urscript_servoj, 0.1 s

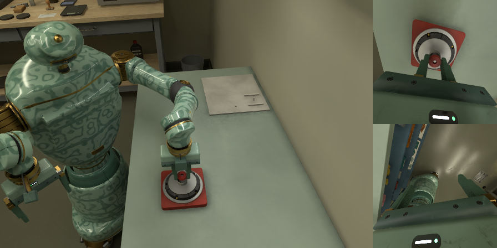R joints 129 62 -90 122 -115 126 -163, 433 -269 130, 0 0 -100, 0 -100 0, 110. L joints 101 9 -65 66 131 -143 -113, 618 64 81, 0 0 -100, 67 74 0, 29. Torso joints 183. Base. Camera 992 -273 748, -53 52 -67, 73 68 -4
servoj([2.2446, 1.0871, -1.5706, 2.1374, -2.0033, 2.2005, -2.8366]) # right
rq_move(0) # right
servoj([1.7708, 0.1603, -1.1258, 1.1530, 2.2874, -2.4924, -1.9753]) # left
rq_move(189) # left
set_torso([0.183])
set_base([0.000, 0.000, 0.0000])

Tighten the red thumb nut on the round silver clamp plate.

servoj([2.2454, 1.0865, -1.5703, 2.1373, -2.0032, 2.2013, -2.8364]) # right
servoj([1.7339, 0.1481, -1.0539, 1.1640, 2.2764, -2.5692, -2.4020]) # left
rq_move(214) # left
